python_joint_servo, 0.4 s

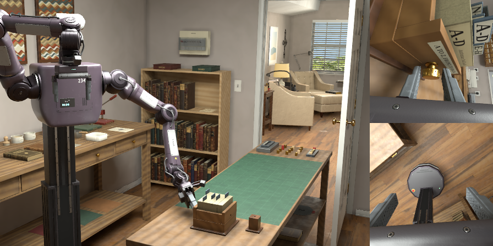R joints 156 21 -124 101 -77 57 157, 430 -111 1416, 0 0 -100, 0 -100 0, 110. L joints 22 57 -86 66 45 8 150, 522 392 909, 92 -22 -32, 22 -36 90, 33. Torso joints 927. Base. Camera 2050 -682 1650, -82 54 -19, 55 84 1
right.servo_j([2.715, 0.370, -2.172, 1.755, -1.350, 0.999, 2.733])
right.gripper.move(0.110)
left.servo_j([0.378, 0.996, -1.509, 1.152, 0.787, 0.133, 2.621])
left.gripper.move(0.033)
torso.move(0.927)
base.move(0.000, 0.000, 0.000)

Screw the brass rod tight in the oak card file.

right.servo_j([2.716, 0.371, -2.170, 1.757, -1.350, 0.999, 2.735])
left.servo_j([0.263, 0.793, -1.366, 0.826, 0.998, 0.388, 2.885])
left.gripper.move(0.003)
base.move(0.000, 0.000, 0.001)
